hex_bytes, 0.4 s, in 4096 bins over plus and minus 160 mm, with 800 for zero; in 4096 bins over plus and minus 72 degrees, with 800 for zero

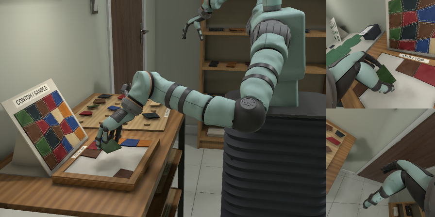R 141 211 1777, 0 100 0, -81 0 59, 81, tips 13 -10 103, 18 89 104, 3 90 105. L -158 414 972, -23 95 22, 65 -2 76, 36, tips 13 -4 105, 13 -68 105, 6 -37 54. Base. Camera 486, 0 30 95, 100 0 0

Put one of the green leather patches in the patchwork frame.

80080080080080080000080080080080080080080080080058C5B28068B88575F0BE5800800800800800800800800800800800800
